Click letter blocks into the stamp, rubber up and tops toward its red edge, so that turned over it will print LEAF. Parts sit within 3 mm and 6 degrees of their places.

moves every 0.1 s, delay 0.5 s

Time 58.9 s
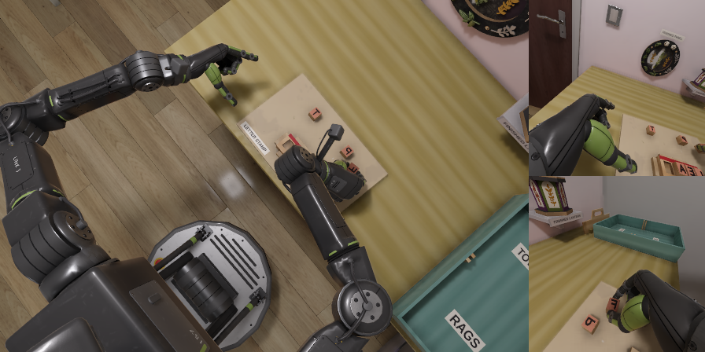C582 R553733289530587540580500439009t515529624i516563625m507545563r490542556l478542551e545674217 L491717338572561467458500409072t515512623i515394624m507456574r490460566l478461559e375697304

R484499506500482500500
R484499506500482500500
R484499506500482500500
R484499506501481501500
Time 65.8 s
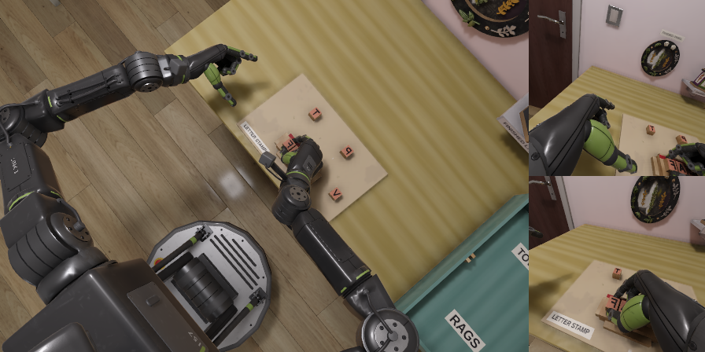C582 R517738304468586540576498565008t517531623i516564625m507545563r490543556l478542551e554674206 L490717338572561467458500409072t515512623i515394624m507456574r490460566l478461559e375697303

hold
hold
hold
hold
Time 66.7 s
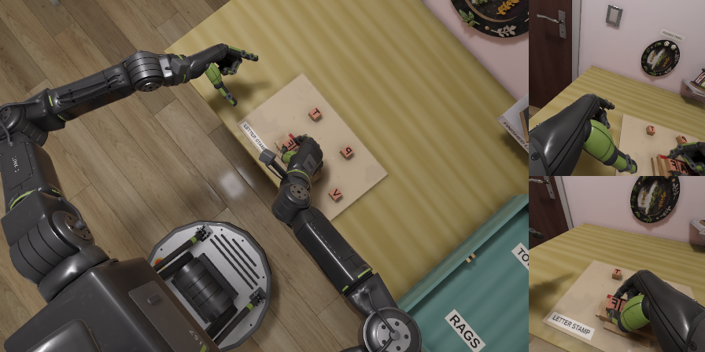C582 R517737304468586539576499564008t516532623i516564625m507545563r490543556l478542551e554673206 L491717338572561467458500409072t515512623i515394624m507456574r490460566l478461559e375697303

R500499498
R500501498
R500502499t503525490i504473489
Rt500504499i501495499
R499500499t499499500i499502500
Rt497497500i495504500
Rt499493500i498507500m500499502r500499501l500499501 L500499499
Rt499492500i498507500m500499505r500500503
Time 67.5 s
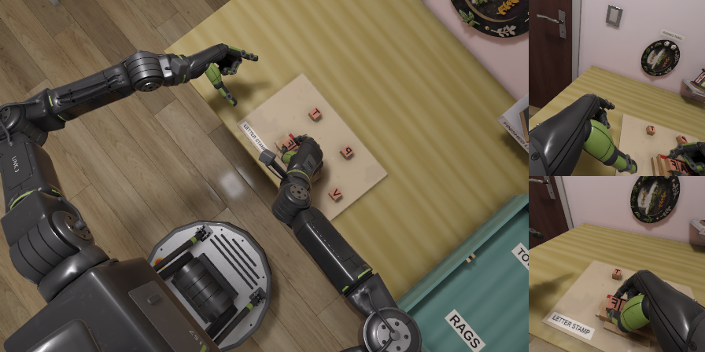C582 R517737304468586539576499565008t517532623i516564625m507545563r490543556l478542551e554673206 L491717338572561467458500409072t515512623i515394624m507456574r490460566l478461559e375697303

Rt499495500i499503500m500500506r500499504l500498503
Ri499500500m500500506r500498507l501498506
R501497498m499500505l501499504
R500492498i500499500m499499505r500499504
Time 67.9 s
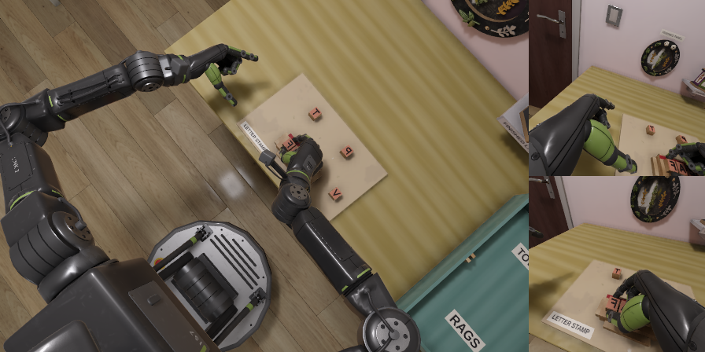C582 R517738304468586539576499564013t516528624i516567625m507545563r490543556l478542551e554674206 L491717338572561467458500409072t515512623i515394624m507456574r490460566l478461559e375697303

R502483495501500501500t500490501i500510500r500500502l500500502
R506473488504500503500t500478501i500522500m500500502r500500502
R510466479507500505500t500468499i500531498m500500501e519485471
R515465471510500508500t500474498i500524498l501500501
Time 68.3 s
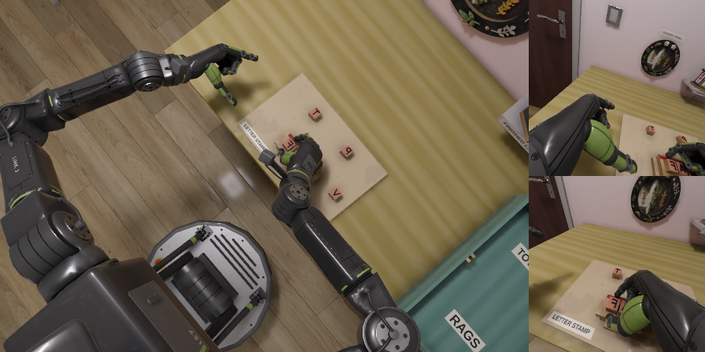C582 R517738304468586539576499565021t515522624i515572625m507545570r490541562l478540556e554673206 L491717338572561467458500409072t515512623i515394624m507456574r490460566l478461559e375697303

R517467467512500510500i500514498
R518472466512499510500
R516480470510499509500
R511487479508500506500
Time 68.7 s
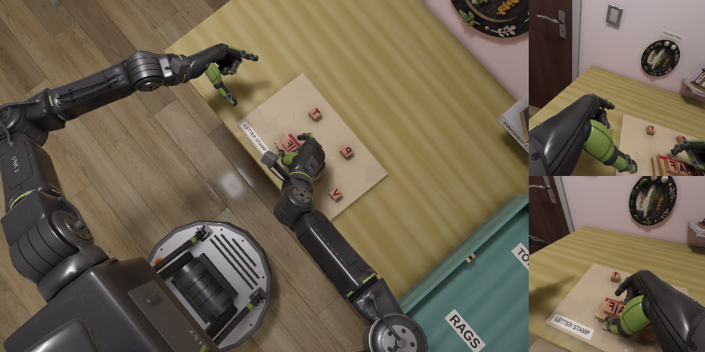C582 R519729301465584543577499564042t515508625i515586626m506544574r490540565l478540558e559669199 L491717338572561467458500409072t515512623i515394624m507456574r490460566l478461559e375697303

R506492487505500504500
hold
hold
hold
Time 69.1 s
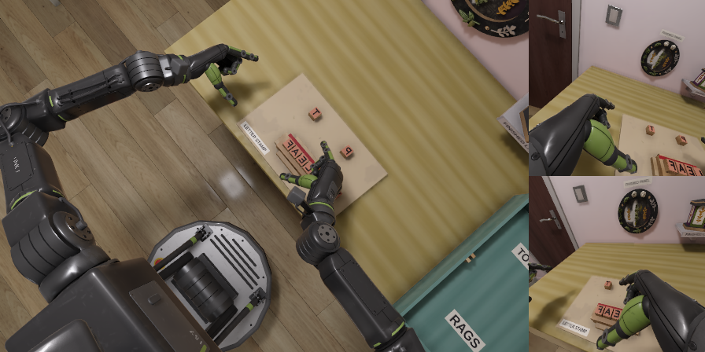C582 R526716287455570555577498564072t515487623i515606623m506544574r490540566l479540559e567669176 L491717338572561467458500409072t515512623i515394624m507456574r490460566l478461559e375697304

hold
hold
hold
hold
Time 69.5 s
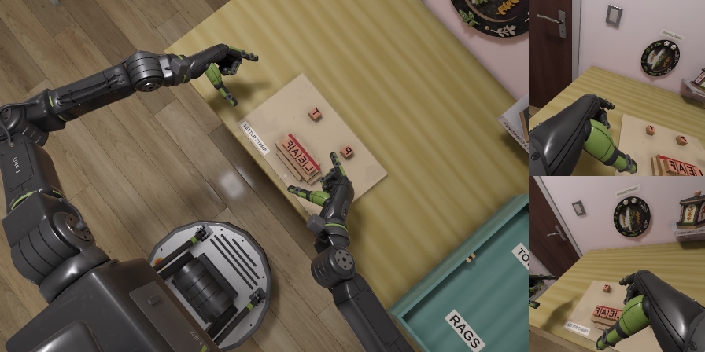C582 R528713283452564559577498564073t515487623i515606623m506544574r490540566l479540559e567671171 L491717338572561467458500409072t515512623i515394624m507456574r490460566l478461559e375697304

hold
hold
hold
hold
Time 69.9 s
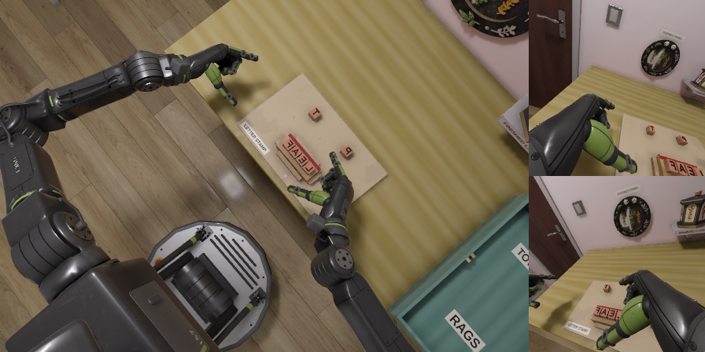C582 R528713283452564559577498564073t515487623i515606623m506544574r490540566l479540559e567671171 L491717338572561467458500409072t515512623i515394624m507456574r490460566l478461559e375697304

hold
hold
hold
hold
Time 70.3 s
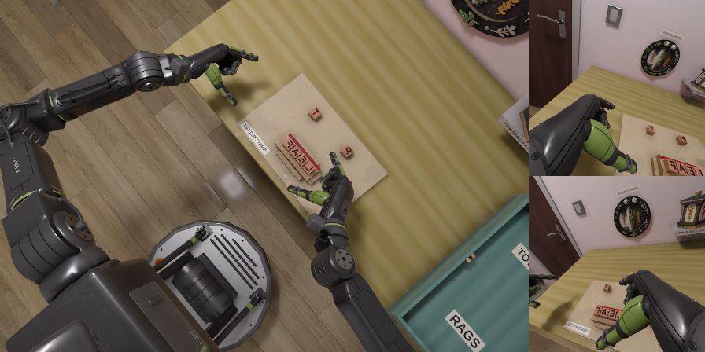C582 R528713283452564559577498564073t515487623i515606623m506544574r490540566l479540559e567671171 L491717338572561467458500409072t515512623i515394624m507456574r490460566l478461559e375697304

done
